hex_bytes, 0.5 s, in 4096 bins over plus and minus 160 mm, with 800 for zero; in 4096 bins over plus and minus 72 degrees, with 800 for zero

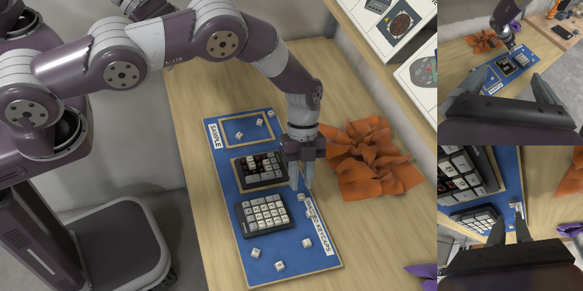R 196 755 467, 6 88 -47, 99 1 15, 24. L -76 517 656, 71 53 -46, -54 -1 -84, 94. Base. Camera 1678, 0 79 61, 100 0 0

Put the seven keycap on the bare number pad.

7AC8578898047F8809BE97FE8007F9800800800000800800800
